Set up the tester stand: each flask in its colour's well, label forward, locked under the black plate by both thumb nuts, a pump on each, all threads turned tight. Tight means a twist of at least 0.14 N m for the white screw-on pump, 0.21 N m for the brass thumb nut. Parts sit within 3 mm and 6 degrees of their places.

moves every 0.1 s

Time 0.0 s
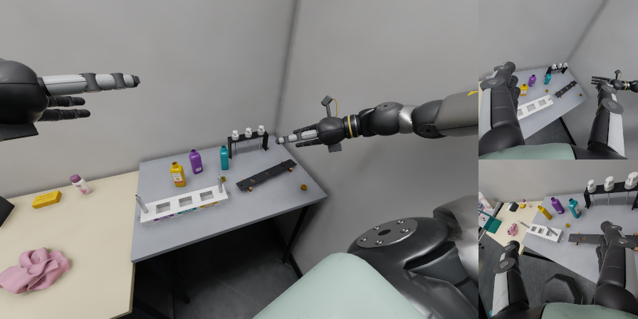C541 R541579366422550538560541569126t500425645i523574647m500574647r477574647e613497278 L439530328534533588592468476126t500576645i523426647m500426647r477426647e365544229

R500499498 L500499498
R500497498 L500497498
R500492499e500493501 L500492498e500494500
R500485499e500486502 L500486498e500487500
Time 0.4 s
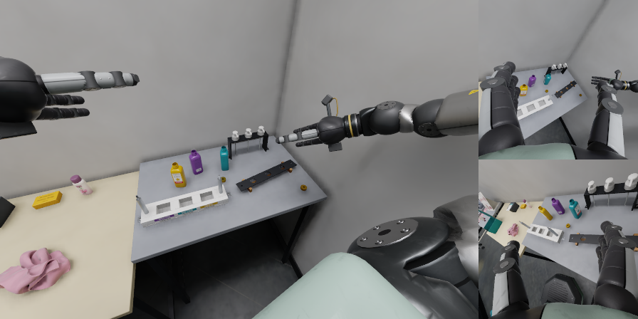C541 R541579366422550538560542569126t500425645i523574647m500574647r477574647e613498277 L439529328534533588592468476126t500576645i523426647m500426647r477426647e365545229

R500479498e500481501 L500479498e500481500
R499474498e499479499 L500475498e501478501
R499476498e500479500 L500476498e501479501
R500478498e500480501 L499478498e500480501
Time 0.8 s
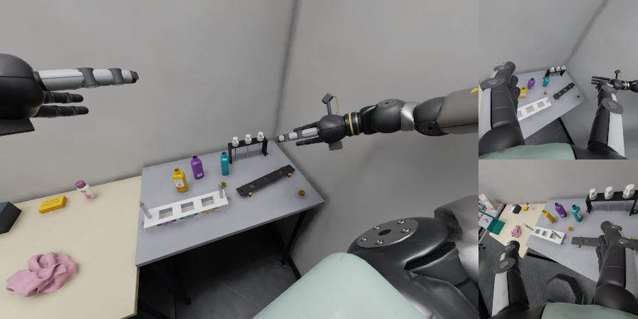C541 R541577366422550538560541569126t500425645i523574647m500574647r477574647e612498277 L439528328534533588592468476126t500576645i523426647m500426647r477426647e365544229

R500479499e500480501 L499479499e500480500
R500479499e500481501 L500479499e500480500
R500479498e500481501 L500479498e500481500
R500480498e500481502 L500480498e500482500
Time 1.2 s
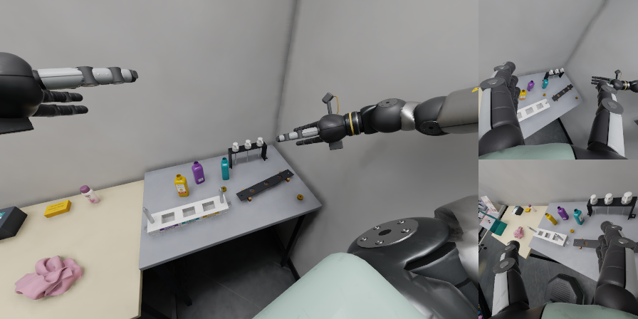C541 R541577366422550538560541569126t500425645i523574647m500574647r477574647e612496276 L439528328534533588592468476126t500576645i523426647m500426647r477426647e365543229

R500480498e500481502 L500480498e500482500
R500481498e500482502 L500481498e500482500
R500481499e501482502 L500481498e500483500
R500480499e501481502 L500480498e500482500
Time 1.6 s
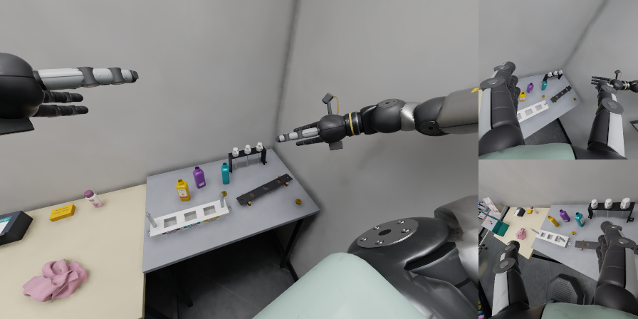C541 R541577366422550538559542569126t500425645i523574647m500574647r477574647e612498276 L439528328534533588592468476126t500576645i523426647m500426647r477426647e365544229

R500482498e501481504 L500483498e499483499
R500488498e501485505 L500488498e499487498
Re501493504
R499498499
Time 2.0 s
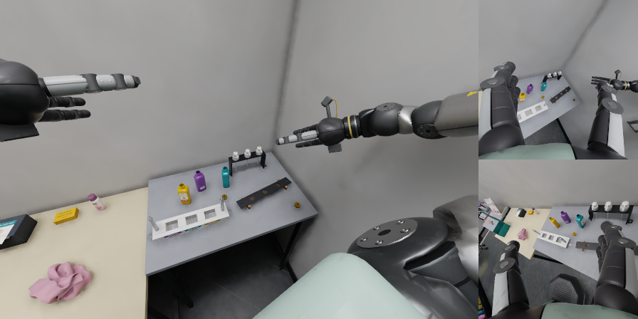C541 R541579366422550538560541569126t500425645i523574647m500574647r477574647e613497278 L440530328534533588592468476126t500576645i523426647m500426647r477426647e364544229

hold
hold
hold
B500500501
B500500508
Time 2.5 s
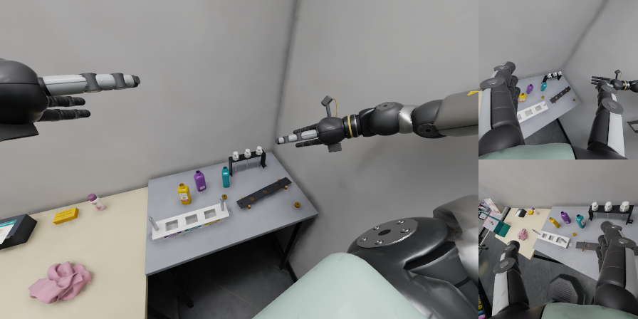C541 R541579366422550538559541569126t500425645i523574647m500574647r477574647e613497278 L440530328534533588592468476126t500576645i523426647m500426647r477426647e365544229

B501499519
B502498532
B503497544
L498500499 B504497554
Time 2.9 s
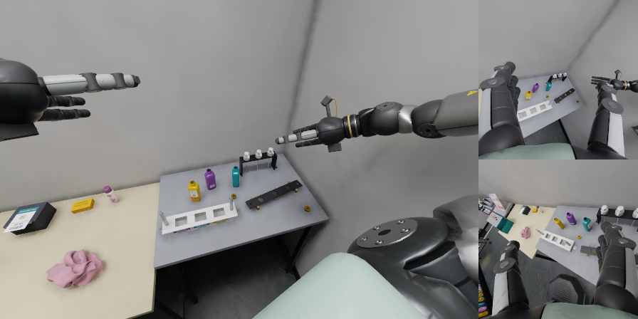C541 R541579367422550538559542569126t500425645i523574647m500574647r477574647e613497278 L439530329534533588592468476126t500576645i523426647m500426647r477426647e364544229

B505496563
B505496569
B505496573
B505496575
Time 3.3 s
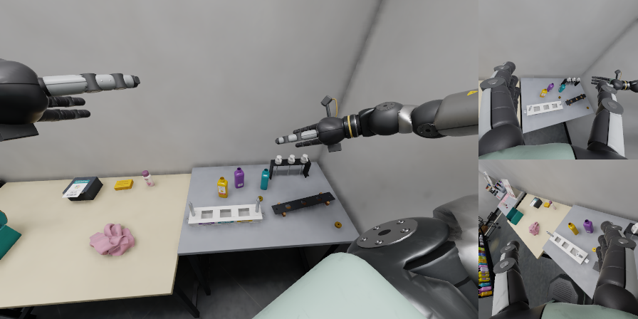C541 R541579366422550537559542569126t500425645i523574647m500574647r477574647e611497281 L439530328534533588592468477126t500576645i523426647m500426647r477426647e364544224

B505496574
B504496571
B504496568
B504496561
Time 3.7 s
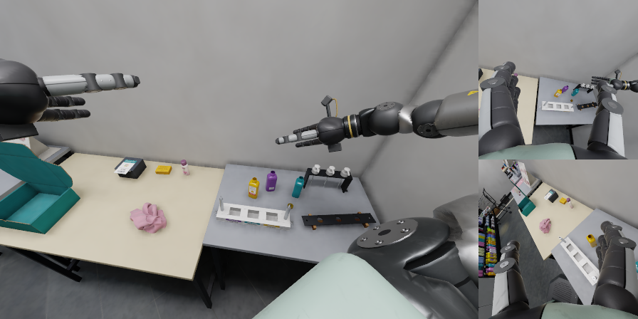C541 R541579366422550537559541569126t500425645i523574647m500574647r477574647e613497277 L439530328534533588592468476126t500576645i523426647m500426647r477426647e365544228

B504497551
B503498540
B502499527
B501499515
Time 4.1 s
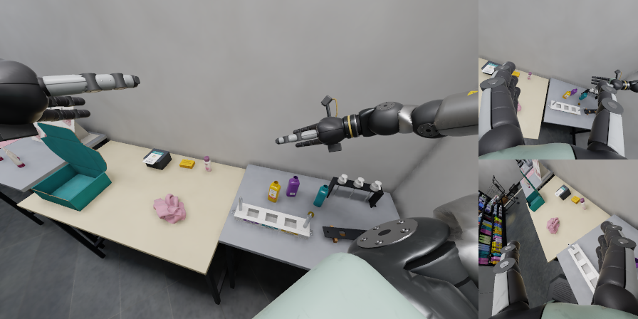C541 R541579366422550537560541569126t500425645i523574647m500574647r477574647e613497277 L439530328534533588592468476126t500576645i523426647m500426647r477426647e365544228

hold
hold
hold
hold
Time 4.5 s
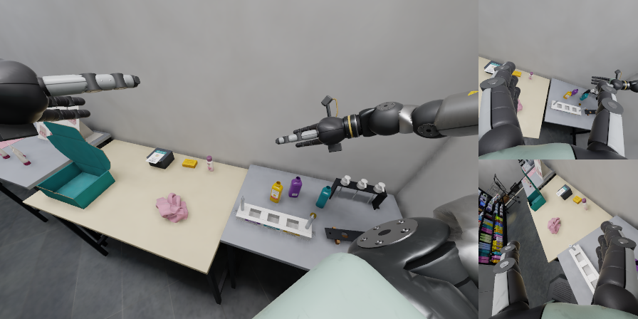C541 R541579366422550538559541569126t500425645i523574647m500574647r477574647e613497278 L439530328534533588592468476126t500576645i523426647m500426647r477426647e364544229

hold
hold
hold
hold
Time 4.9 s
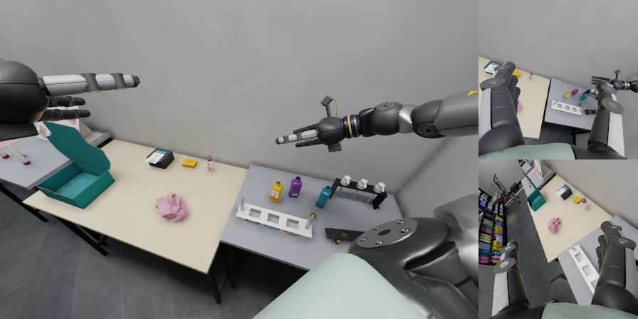C541 R541579366422550538560541569126t500425645i523574647m500574647r477574647e613497278 L439530328534533588592468476126t500576645i523426647m500426647r477426647e365544228

hold
R501500499
R503501500499502500500
R506503502498504501500e506507499
